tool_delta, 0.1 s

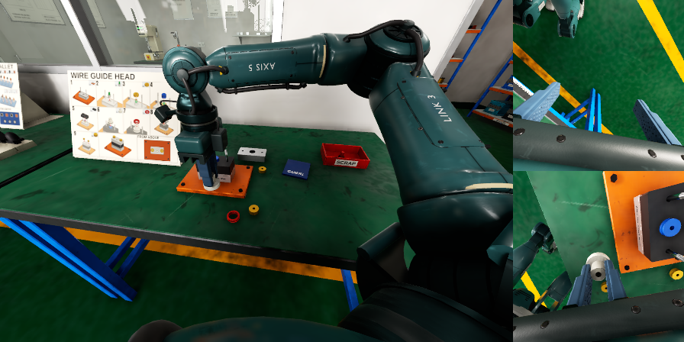R -104 244 301, 0 100 0, 15 0 99, 20. L -452 104 -61, 0 100 0, -88 0 -47, 110. Base. Head -28 37. Camera 344, 0 60 80, 100 0 0

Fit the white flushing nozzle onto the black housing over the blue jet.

R509528460500500500480 L500500500 B500500500
